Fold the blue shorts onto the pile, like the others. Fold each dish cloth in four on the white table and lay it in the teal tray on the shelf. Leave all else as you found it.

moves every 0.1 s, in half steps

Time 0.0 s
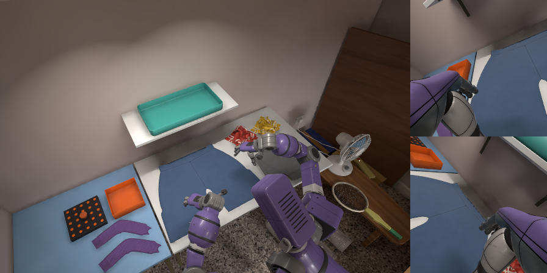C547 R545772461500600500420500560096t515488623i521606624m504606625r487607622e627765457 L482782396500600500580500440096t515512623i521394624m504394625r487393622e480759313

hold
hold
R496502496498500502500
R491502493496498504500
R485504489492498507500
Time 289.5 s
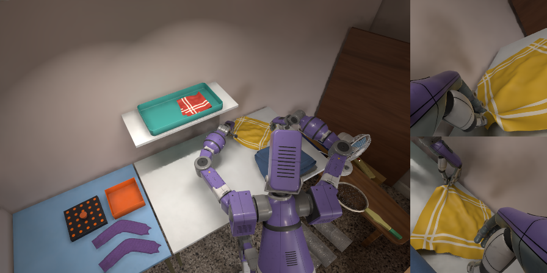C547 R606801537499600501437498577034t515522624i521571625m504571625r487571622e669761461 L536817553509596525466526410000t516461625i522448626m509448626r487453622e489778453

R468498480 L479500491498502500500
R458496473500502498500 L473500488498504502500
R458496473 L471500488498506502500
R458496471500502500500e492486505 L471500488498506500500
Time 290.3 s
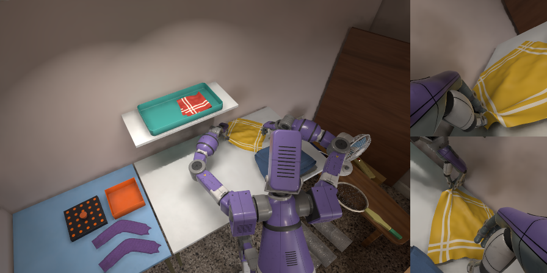C547 R589800526499600501440499580034t515522624i521571625m504571625r487571622e665757462 L524817548510597522460524412000t516461625i522448626m509448626r487453622e482778448

R458500471500502500500 L469502486498504500500
R458498471 L471502484498504500500
R460498473500504500500 L469502484498504502500
R460498473 L469500486498506502500
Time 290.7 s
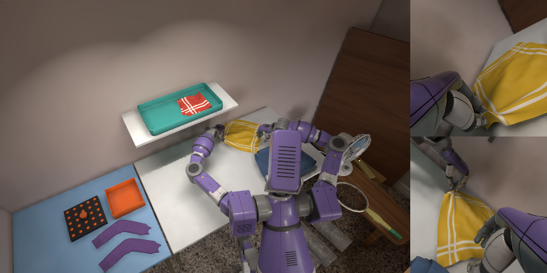C547 R582799521499600501441499581034t515522624i521571625m504571625r487571622e662755464 L518817545510597521457523412000t516461625i522448626m509448626r487453622e478779445

R458500473e478486508 L467500486498506500500
R458500473500502502500e475482508 L467500484498504500500
R458500471e476488508 L467500482498504500500
R460500473500504500500 L469502482498504500500
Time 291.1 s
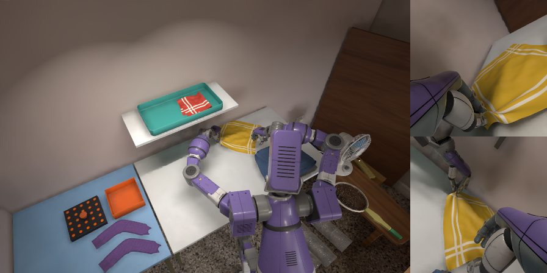C547 R572799514499600501443498582034t515522624i521571625m504571625r487571622e657752465 L511817541510598519454521414000t516461625i522448626m509448626r487453622e474780442

R458500473 L467502484496504502500
R458502473498502500500 L467500484496504502500
R458502471498502500500 L465500483498504502500e485494483
R458504471500504500500 L464502481498504500500e482492479
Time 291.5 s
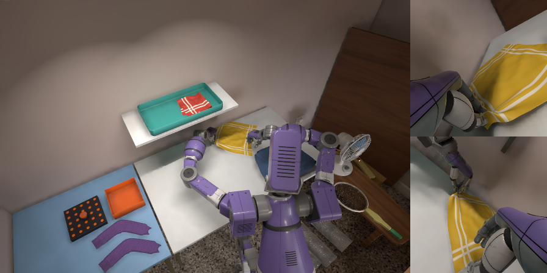C547 R563800508499600501444499583034t515522624i521571625m504571625r487571622e651751467 L504817538509598517451519415000t516461625i522448626m509448626r487453622e471780438

R458504471 L464500481498504500500e485498481
R460504473500502500500 L464502479498504500500e485502481
R458504473500502500500 L464502479498504502500
R458504473500504500500 L462502479496504502500
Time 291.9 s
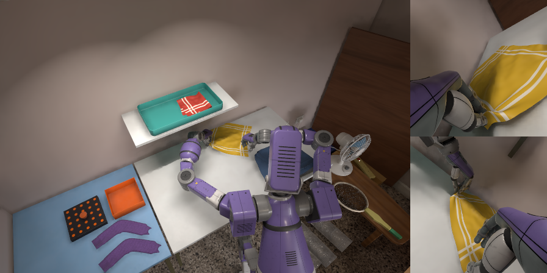C547 R555800503499600501446499584034t515522624i521571625m504571625r487571622e644749469 L497817534509598516449518416000t516461625i522448626m509448626r487453622e468779434

R458506473 L462502479496504500500
R458506473498502500500 L462500479498504500500
R458506473e458488503 L462500479498504502500
R460504473500504500500e456486501 L462502477498504502500
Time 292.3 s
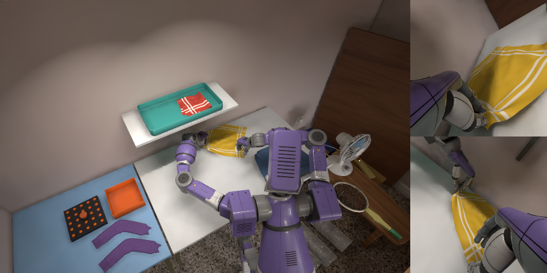C547 R546802497499600500448499585034t515522624i521571625m504571625r487571622e636748470 L488818528508599513446516418000t516461625i522448626m509448626r487453622e465779431

R460506473 L462502477498506502500
R458508473500502500500 L462502475
R460508473500502500500 L462500477498504500500
R475504482500502500500 L475500484
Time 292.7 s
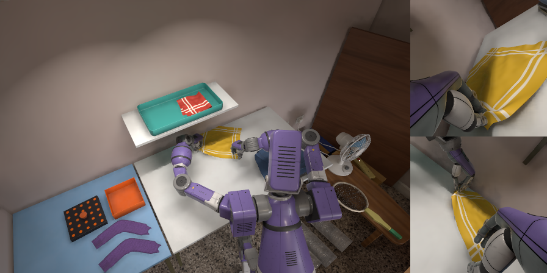C547 R538803492500600500450499586034t515522624i521571625m504571625r487571622e627747471 L481818524508599512443515419000t516461625i522448626m509448626r487453622e463780427

L490500495498502500500
hold
hold
hold
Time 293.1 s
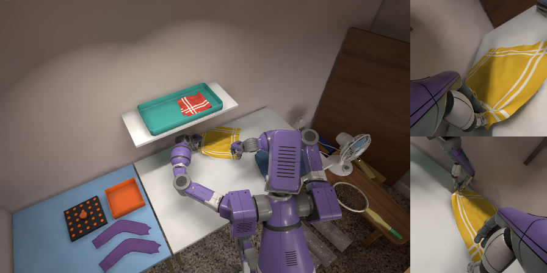C547 R537803491499600500450499587034t515522624i521571625m504571625r487571622e626747471 L480818523508599511443514419000t516461625i522448626m509448626r487453622e463780427

R502508522500494500500
R507518546500488500500
R510526553500486500500
R507528548500486500500
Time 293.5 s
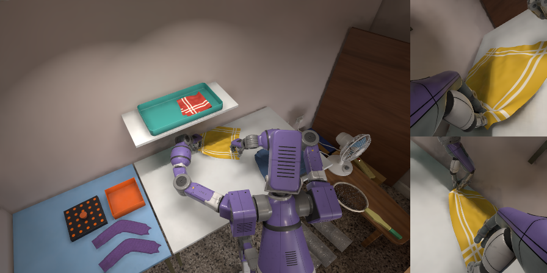C547 R538806498500600500444500583034t515522624i521571625m504571625r487571622e628751472 L480818523508599511443514419000t516461625i522448626m509448626r487453622e463780427

R505530538500486500500e508522505
R504534534500486500500
R504538526500488500500
R503542520500488500500
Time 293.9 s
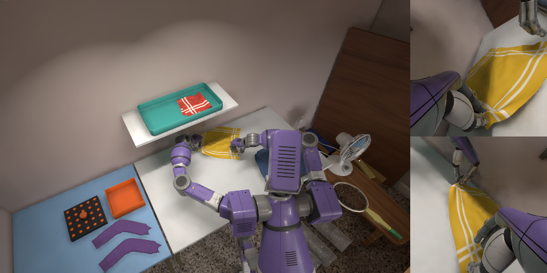C547 R539813505500600500436500577034t515522624i521571625m504571625r487571622e629757473 L480818523508599511443514419000t516461625i522448626m509448626r487453622e463780427

R503546514500490500500
R501546512500492500500
R500532506
hold
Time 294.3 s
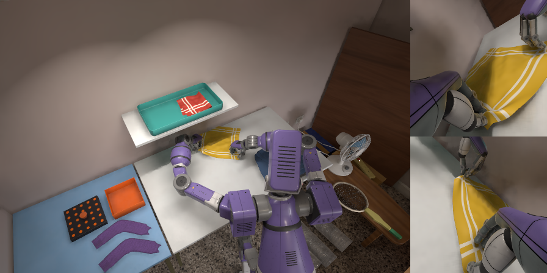C547 R539822508500600500432501573034t515522624i521571625m504571625r487571622e629763474 L480818523508599511443514419000t516461625i522448626m509448626r487453622e463780427

hold
R500500500
R498502500
R496508502
R494514506
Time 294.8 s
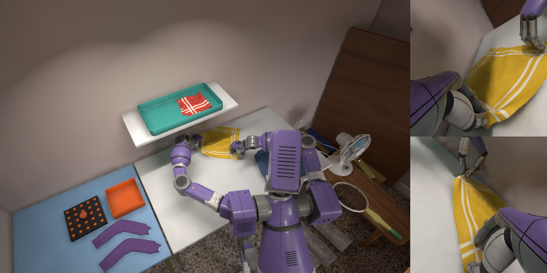C547 R539822508500600500432500573034t515522624i521571625m504571625r487571622e629763474 L480818523508599511443514419000t516461625i522448626m509448626r487453622e463780427

R496518506
R498518502e498504500
hold
R500508498r500499500
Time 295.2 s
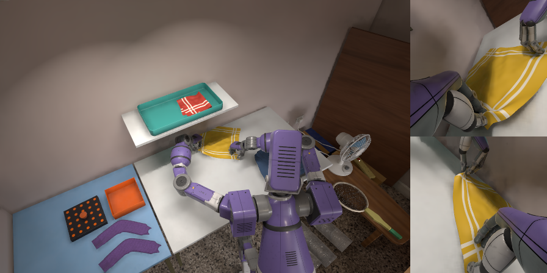C547 R539825509500600500432500573034t515522624i521571625m504571625r487571622e628764474 L480818523508599511443514419000t516461625i522448626m509448626r487453622e463780427

R500508500500500500500t501506500i500497500m500499500r500495500
Rt501511498i500494499m500497499
Rt501514497i500493498m500496499
Rt502523493i499487497m500493498r500497500
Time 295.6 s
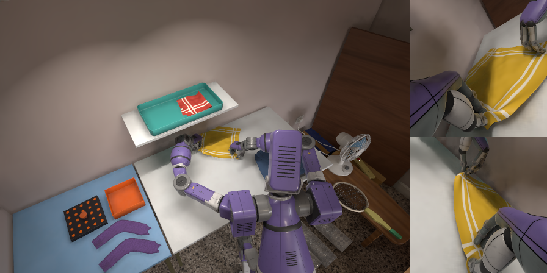C547 R538825509500600500432500573022t515531623i521566624m504569624r487566622e628764474 L480818523508599511443514419000t516461625i522448626m509448626r487453622e463780427

R502506498t504530487i499482494m500490497
Rt503525489i499483495m500491498r500497500
Rt502517492i500487495m500492498r500496500
Rt503515493i500485495m500494499r500495500 L500500500
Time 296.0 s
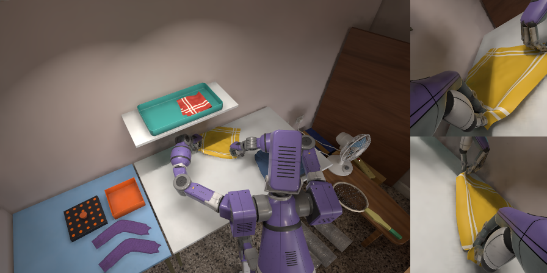C547 R539826508500600500432500573000t516549617i520559623m504559622r487563622e628764474 L480818523508599511443514419000t516461625i522448626m509448626r487453622e463780427

Rt503515493i500483494m500494499r500495500
Rt503515492i499482493m500495499r500496500
R502504498t503517491i499481493m500495499r500496500
Rt503518490i499480492r500496500
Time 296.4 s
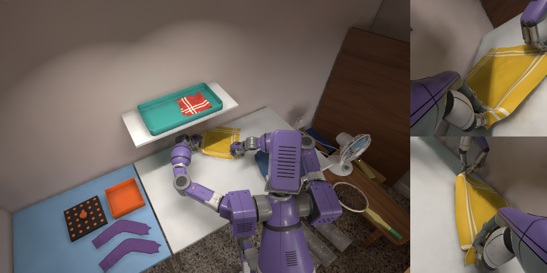C547 R539825509500600500432499573000t516550618i521559624m504554621r487558622e629764474 L480818523508599511443514419000t516461625i522448626m509448626r487453622e463780427

Rm501496499
R500502498t503515492i497485494m501495499r500497500
Rm501494499r500497500
Rt499484510i497506505m500501503r500495500
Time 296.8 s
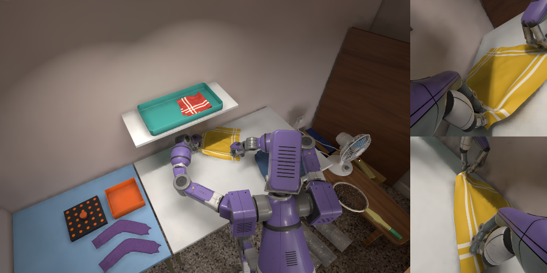C547 R539826508500600500432500573000t516558615i524547621m504553622r487554622e629764474 L480818523508599511443514419000t516461625i522448626m509448626r487453622e463780427

Ri497505504m500500503r500494500
Rt500486508i497503503m500499502r500494500
Rt500488507i498499501m500497501
R500500500t501490506i499497500m500496500
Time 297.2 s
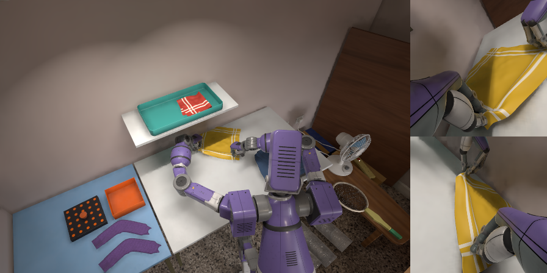C547 R539825508500600500432500573000t514556619i522551625m504552625r487548622e629764474 L480818523508599511443514419000t516461625i522448626m509448626r487453622e463780427

R500502500i499496499m500495500
Rt501491504m501495499
Rt502500499i498490496m501495497
Rt504514492i497482492m502491495
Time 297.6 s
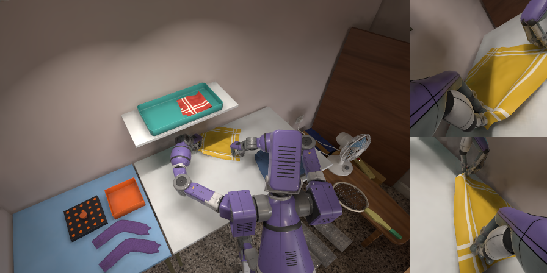C547 R539825508500600500432500573000t514555620i522552626m503550626r487547622e628764474 L480818523508599511443514419000t516461625i522448626m509448626r487453622e463780427

Rt506524484i496476488m502487493
Rm502487493
hold
Rm503490494
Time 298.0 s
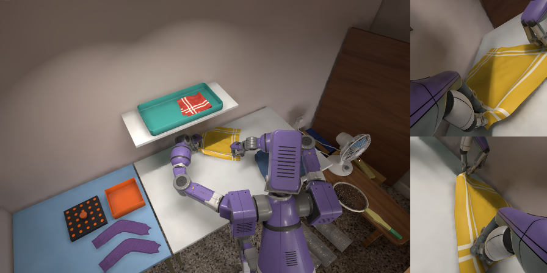C547 R539825508500600500432500573000t513557619i522548625m502548625r487547622e628764474 L480818523508599511443514419000t516461625i522448626m509448626r487453622e463780427

R500494500502500502500t506514491i498485493m503495496r500504500
R502486500504500504500t503492501i499504500m501507500r499514501
R502484498t503473505i501519501m500517501r499525502
R504490496t502466506i501522500m499521501r500518500
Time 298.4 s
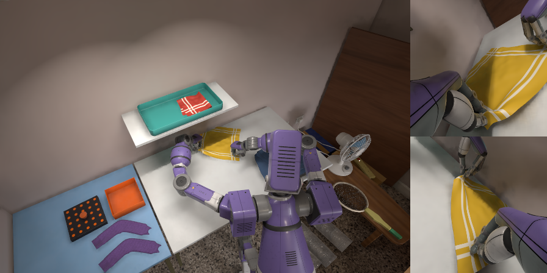C547 R539823508498600502432497573000t514557617i521550624m503552623r487559623e630763474 L480818523508599511443514419000t516461625i522448626m509448626r487453622e463780427

R504496496i501523502m500519502r501509499
R506498496t501467509i501519504m501514502r501505498
R508500495t500488502i499505500m502505500
R508500493m501502500
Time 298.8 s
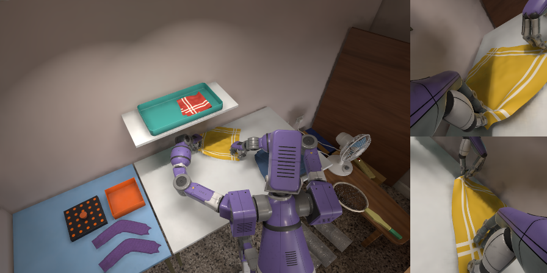C547 R540823507498600502432497573032t515524624i522571626m503570625r487570622e631763474 L480818523508599511443514419000t516461625i522448626m509448626r487453622e463780427

R506500494
R506500496
R506500496
R506500494
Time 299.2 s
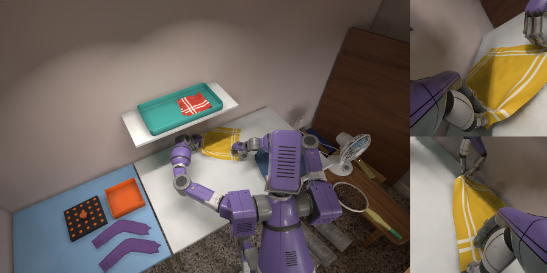C547 R541823506498600502432497573035t515521625i521572625m504572625r487572621e633763474 L480818523508599511443514419000t516461625i522448626m509448626r487453622e463780427

R506500494
R506500496
R504500496
R502500498
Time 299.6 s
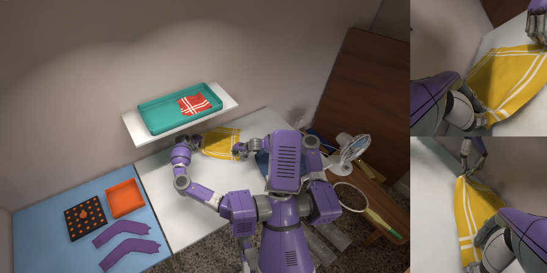C547 R542823505498600502432497573035t515521625i521572625m504572625r487572621e634763474 L480818523508599511443514419000t516461625i522448626m509448626r487453622e463780427

hold
hold
R488500505
R477500510
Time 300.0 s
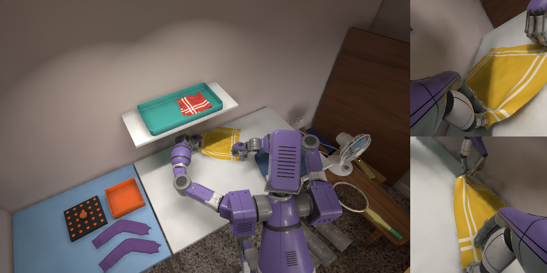C547 R542823505498600502432497573035t515521625i521572625m504572625r487572621e633763474 L480818523508599511443514419000t516461625i522448626m509448626r487453622e463780427

R476504508
R484506505
R494514502
R498520500e498504500
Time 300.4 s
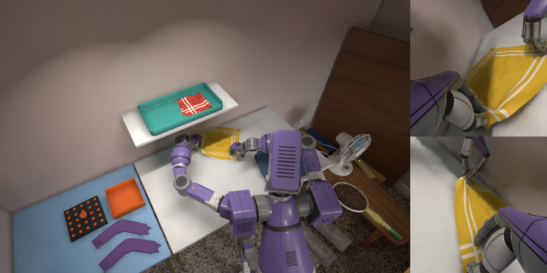C547 R538825506498600502432498573035t515521625i521572625m504572625r487572621e629764474 L480818523508599511443514419000t516461625i522448626m509448626r487453622e463780427

R500518500
hold
Rt501501500
hold
Rt501505500i500498500m500497500r500498500
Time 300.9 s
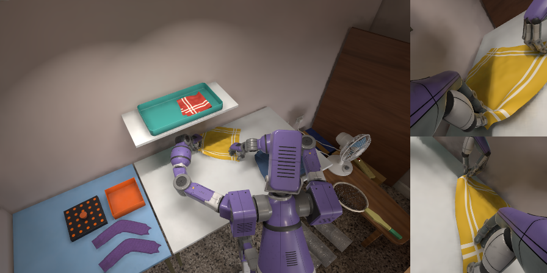C547 R538825506498600502432498573036t514521625i521572625m504572625r487572621e629764474 L480818523508599511443514419000t516461625i522448626m509448626r487453622e463780427

R502510500t501506500i500496500m500495500r500495500
Ri500496500m500495500
Rt501506500i500496500m500495500r500495500
Rt501506500i500496500m500495500r500495500
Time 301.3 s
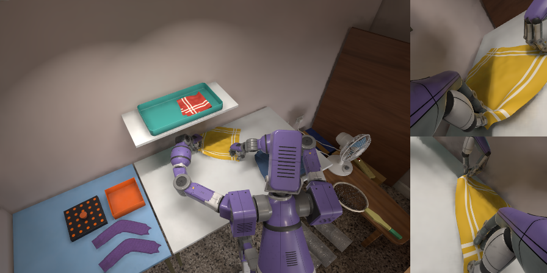C547 R538825506499600502432498573027t514524625i521567625m504566625r487567621e629764474 L480818523508599511443514419000t516461625i522448626m509448626r487453622e463780427

Rt501506500i500496500m500495500r500495500
Rt501507500i500496501m500495500r500495500
Rt501507499i500496500m500495500r500495500
Rt501502499i500495500m500495500r500495500
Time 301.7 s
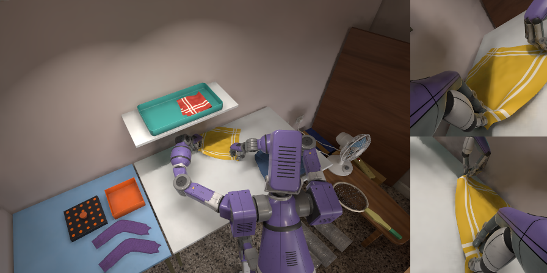C547 R538825506499600502432498573016t515529625i521562626m504559626r487560621e629764474 L480818523508599511443514419000t516461625i522448626m509448626r487453622e463780427

Ri500493500m500494500r500495500
Rm500494500r500495500
Ri500494500m500494500r500495500
Ri500493499m500494499r500495500
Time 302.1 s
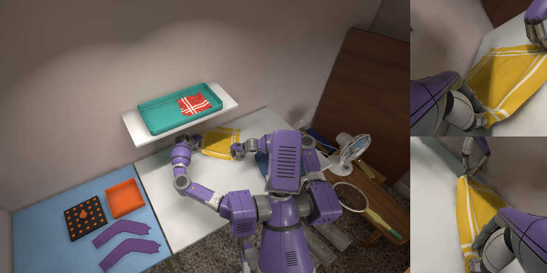C547 R538825506498600502432497573011t515529624i521555626m504553626r487554622e629764474 L480818523508599511443514419000t516461625i522448626m509448626r487453622e463780427

Ri500493499m500494499r500495500
Ri500494499m500494499r500495500
Ri500495499m500496500r500495500
Rt501508498i499496498m500499499
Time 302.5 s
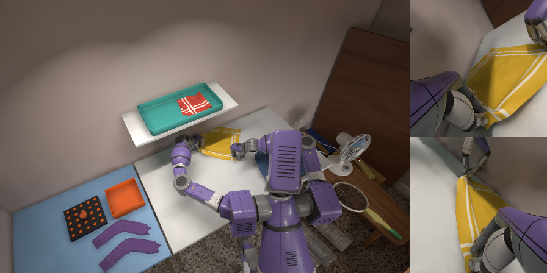C547 R538825506498600502432497573004t515529624i521549625m504547625r487549622e629764474 L480818523508599511443514419000t516461625i522448626m509448626r487453622e463780427

Rt502523493i499489495m501496497
Rt504535486i498483491m501492495
Rt504533484i498483491m501491495
Ri497482491
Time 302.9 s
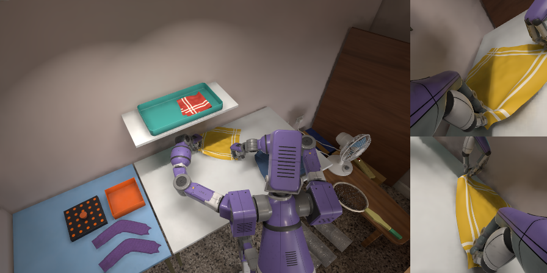C547 R538825506498600502432497573000t514542621i521546624m504545623r487547622e629764474 L480818523508599511443514419000t516461625i522448626m509448626r487453622e463780427

R502506500t506528485i497481490m501491495
Rt506528486i497480489
R502506498t506529485i497480489
Rt506529485m502492496
R502506498t506530484
hold
R500500500500500500500i497479488
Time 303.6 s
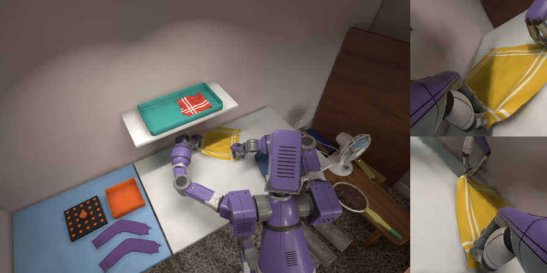C547 R538825506498600502432497573000t513543621i521546624m503544624r487547622e630764474 L480818523508599511443514419000t516461625i522448626m509448626r487453622e463780427

hold
Rm502491495
hold
hold
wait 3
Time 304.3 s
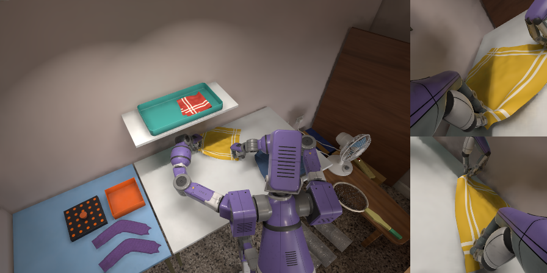C547 R538825506498600502432497573000t513543621i521546624m504545624r487547622e630764474 L480818523508599511443514419000t516461625i522448626m509448626r487453622e463780427

R500494500t506528485i497480489m501492495r500501500
R500486500t504513494i499494497m500504500r499510502
R498486502t502487502i501520503m499525502r498523502
R496492502t501468503i500530502m499533502r499530500
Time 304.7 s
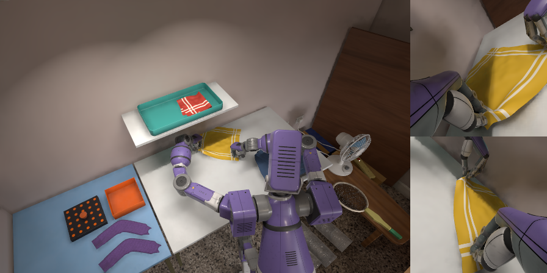C547 R538823506498600502432497573000t514543621i522551625m504551625r486557623e630763474 L480818523508599511443514419000t516461625i522448626m509448626r487453622e463780427

R496496502t501466503i500531500m499534502r500527498
R496498502t500476501i499520499m501517499r502516498
R496498502t500491500i499510499m501508499r501508499
R496500502
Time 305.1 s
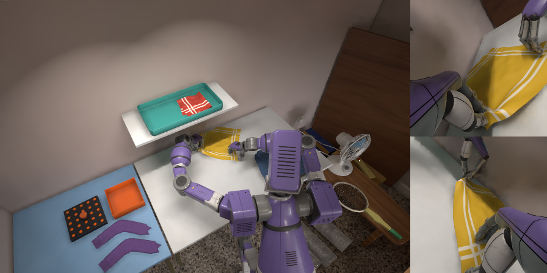C547 R537823506498600502432497573056t515511624i521581626m504582626r487583622e629763474 L480818523508599511443514419000t516461625i522448626m509448626r487453622e463780427

R496500502r500501500
R496500502
R496500502
R496500502
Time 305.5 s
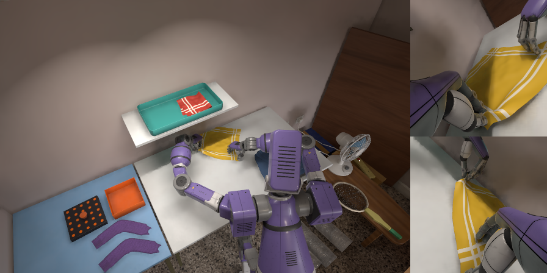C547 R537823507498600502432497573058t515510625i521583626m504584626r487584621e628763474 L480818523508599511443514419000t516461625i522448626m509448626r487453622e463780427

R496500502
hold
R496500502
R496500502
